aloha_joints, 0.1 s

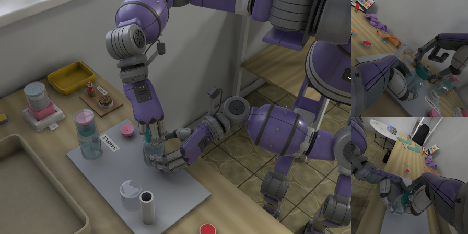R joints 139 95 -106 105 113 -62 -45, 433 -393 108, -1 -1 -100, 65 76 -1, 31, tips 15 24 124, 24 70 125, 6 70 125, -10 42 56. L joints 69 -23 -85 72 -36 -60 153, 433 -386 52, 32 -90 -31, -94 -34 0, 47, tips 15 -14 124, 21 -76 125, 4 -76 125, -13 -73 121. Torso joints 309. Base. Camera 959 -62 769, -63 -32 -70, -45 89 0
[1.213, -0.393, -1.483, 1.257, -0.620, -1.047, 2.665, 0.49, 0.015, -0.014, 0.124, 0.021, -0.076, 0.125, 0.004, -0.076, 0.125, -0.013, -0.073, 0.121, 2.424, 1.653, -1.845, 1.838, 1.980, -1.080, -0.788, 0.32, 0.015, 0.024, 0.124, 0.024, 0.070, 0.125, 0.006, 0.070, 0.125, -0.010, 0.042, 0.056, 0.309, 0.000, 0.000, 0.000]

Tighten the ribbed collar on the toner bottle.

[1.215, -0.394, -1.481, 1.261, -0.616, -1.052, 2.660, 0.33, 0.016, -0.050, 0.114, 0.020, -0.056, 0.121, 0.004, -0.066, 0.122, -0.012, -0.067, 0.121, 2.465, 1.743, -1.860, 2.033, 1.622, -0.969, -0.159, 0.17, 0.018, 0.055, 0.113, 0.022, 0.054, 0.121, 0.006, 0.055, 0.119, -0.010, 0.042, 0.057, 0.308, 0.000, 0.000, 0.000]
